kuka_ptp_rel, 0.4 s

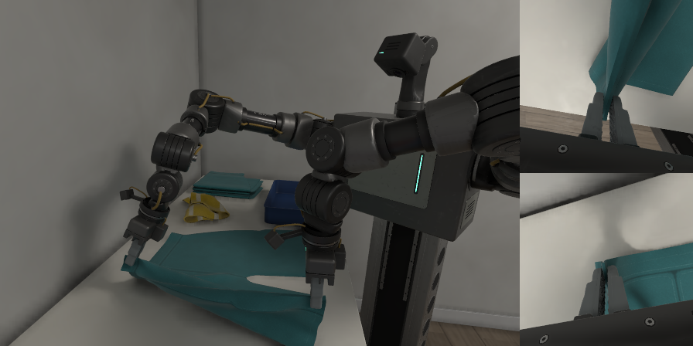R joints 107 32 -122 84 -67 -8 14, 662 -365 89, 35 -24 -91, -76 -63 -12, 6. L joints 113 5 -114 101 -63 21 -45, 478 42 116, -5 -1 -100, -78 -62 5, 10. Torso joints 661. Base. Camera 914 322 503, -68 -68 -27, -72 70 3

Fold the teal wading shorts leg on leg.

R: PTP_REL {A1 2.71, A2 7.94, A3 0.87, A4 10.52, A5 1.45, A6 -5.43, A7 1.84}
R: GRIP(4.7)
L: PTP_REL {A1 2.27, A2 -1.89, A3 4.71, A4 2.16, A5 -1.23, A6 4.10, A7 5.10}
L: GRIP(5.5)
